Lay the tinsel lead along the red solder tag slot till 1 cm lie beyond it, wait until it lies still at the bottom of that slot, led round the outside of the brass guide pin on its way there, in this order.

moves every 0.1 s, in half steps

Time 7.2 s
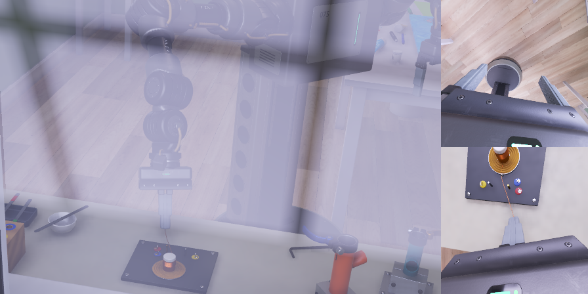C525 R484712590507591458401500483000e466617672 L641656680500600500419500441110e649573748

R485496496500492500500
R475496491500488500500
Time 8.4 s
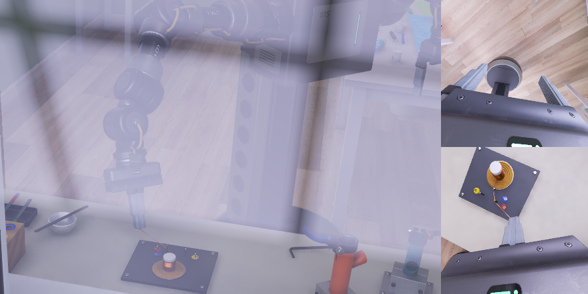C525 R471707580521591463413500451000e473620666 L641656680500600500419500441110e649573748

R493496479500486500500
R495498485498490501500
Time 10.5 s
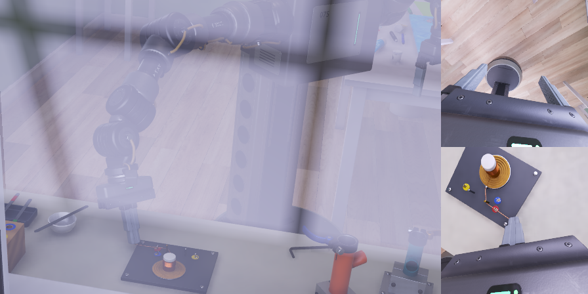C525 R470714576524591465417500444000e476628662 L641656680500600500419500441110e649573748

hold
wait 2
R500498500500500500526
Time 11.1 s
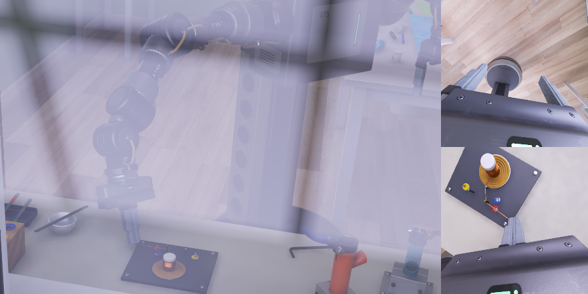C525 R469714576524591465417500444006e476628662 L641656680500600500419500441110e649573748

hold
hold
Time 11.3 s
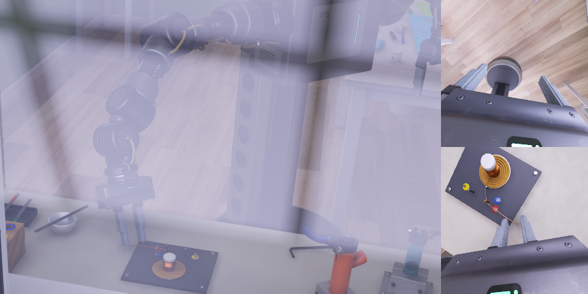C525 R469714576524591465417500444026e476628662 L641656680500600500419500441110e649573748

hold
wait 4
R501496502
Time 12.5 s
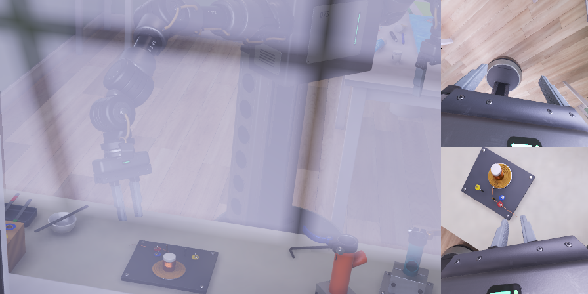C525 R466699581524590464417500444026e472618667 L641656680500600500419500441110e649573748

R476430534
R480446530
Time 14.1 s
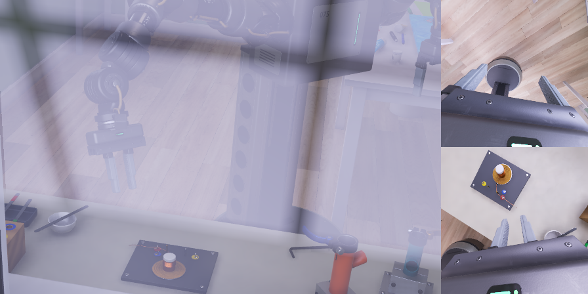C525 R463689587524591465417500444026e468609674 L641656680500600500419500441110e649573748

hold
hold
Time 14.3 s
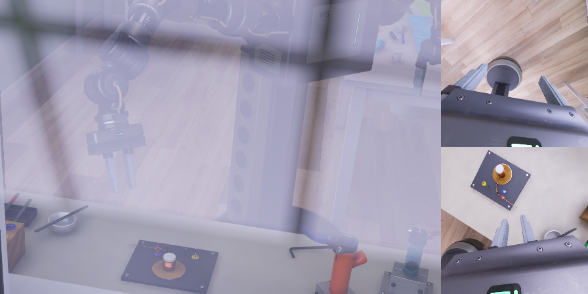C525 R463689587524591465417500444026e468609674 L641656680500600500419500441110e649573748

hold
hold
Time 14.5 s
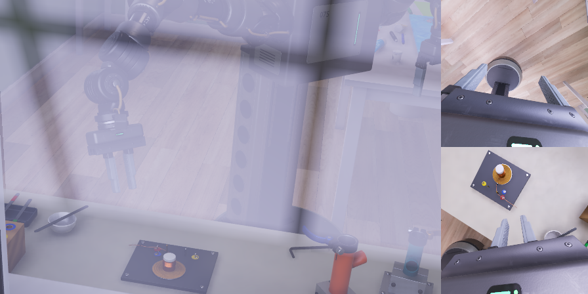C525 R463689587524591465417500444026e468609674 L641656680500600500419500441110e649573748

hold
hold
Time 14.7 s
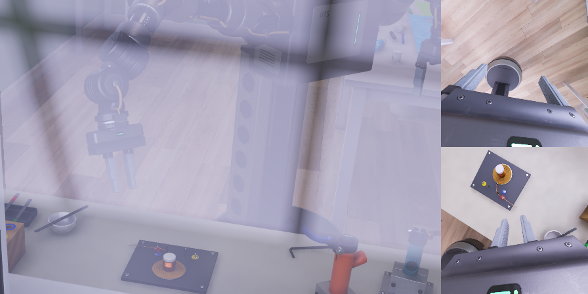C525 R463689587524591465417500444026e468609674 L641656680500600500419500441110e649573748

hold
hold
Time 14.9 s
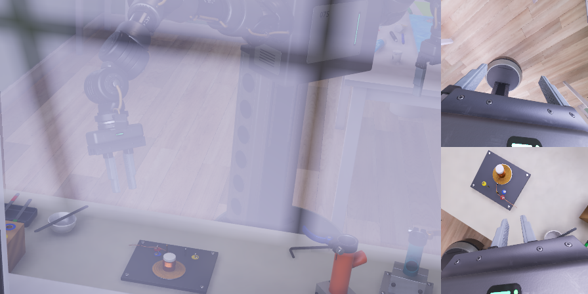C525 R463689587524591465417500444026e468609674 L641656680500600500419500441110e649573748

hold
hold
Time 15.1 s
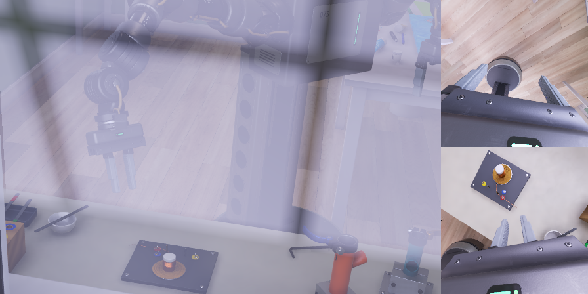C525 R463689587524591465417500444026e468609674 L641656680500600500419500441110e649573748

hold
hold
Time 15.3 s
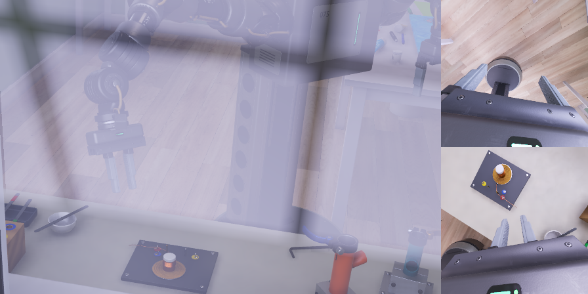C525 R463689587524591465417500444026e468609674 L641656680500600500419500441110e649573748

hold
hold
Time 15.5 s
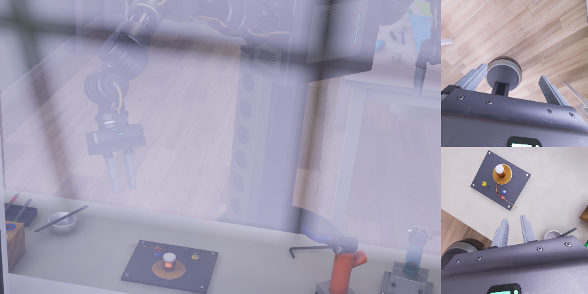C525 R463689587524591465417500444026e468609674 L641656680500600500419500441110e649573748

hold
hold
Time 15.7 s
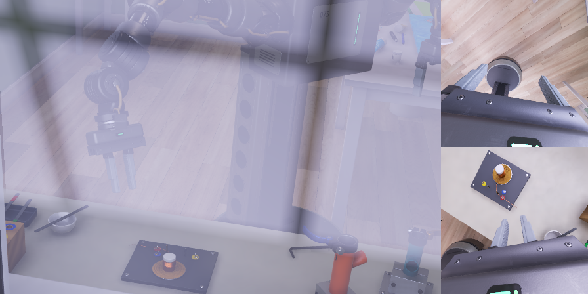C525 R463689587524591465417500444026e468609674 L641656680500600500419500441110e649573748

hold
hold
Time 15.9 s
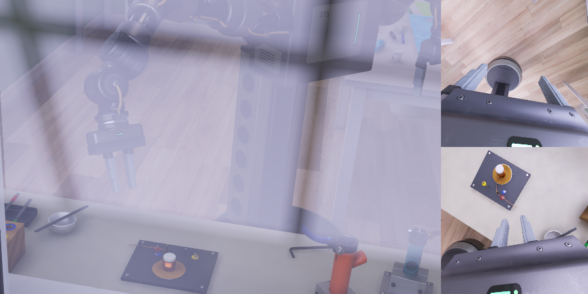C525 R463689587524591465417500444026e468609674 L641656680500600500419500441110e649573748

hold
hold
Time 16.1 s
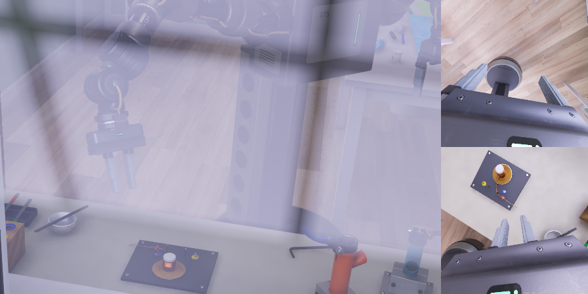C525 R463689587524591465417500444026e468609674 L641656680500600500419500441110e649573748

hold
hold
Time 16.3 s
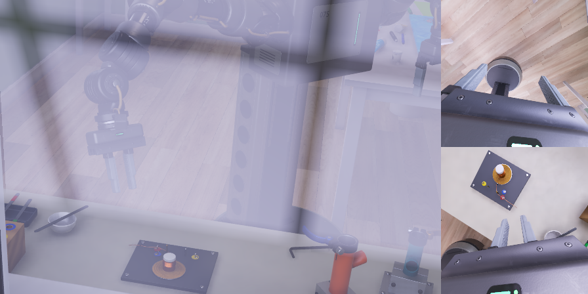C525 R463689587524591465417500444026e468609674 L641656680500600500419500441110e649573748

hold
hold
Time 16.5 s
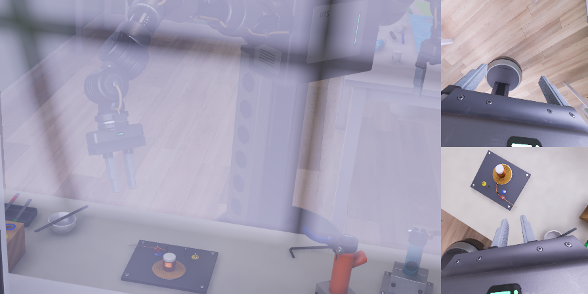C525 R463689587524591465417500444026e468609674 L641656680500600500419500441110e649573748

hold
hold
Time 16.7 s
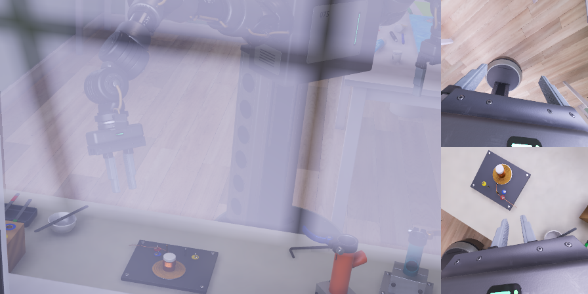C525 R463689587524591465417500444026e468609674 L641656680500600500419500441110e649573748

hold
hold
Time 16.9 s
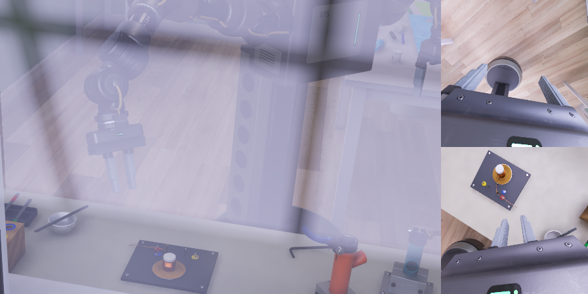C525 R463689587524591465417500444026e468609674 L641656680500600500419500441110e649573748

done
